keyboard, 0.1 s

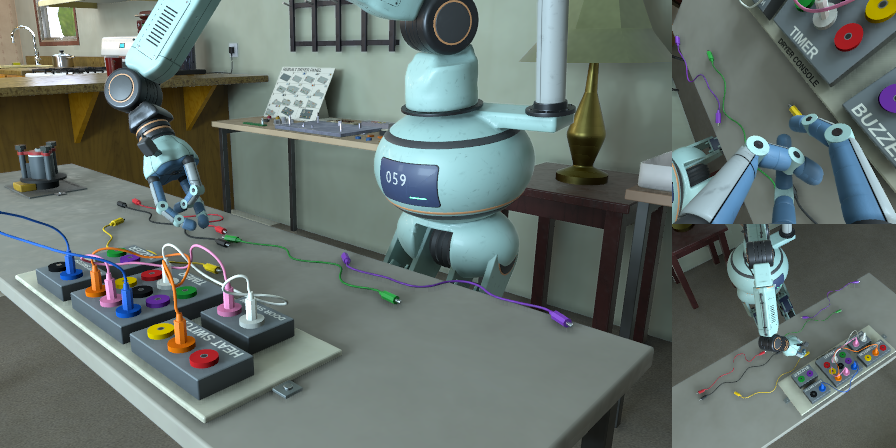R -230 270 950, 48 79 -39, -71 61 35, 24, tips 0 29 102, 13 8 146, -13 8 147. Base. Camera 1068, 0 28 96, 100 1 0

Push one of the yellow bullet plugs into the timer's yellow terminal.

> a8 f9 w7 k1 e2 l3 x1
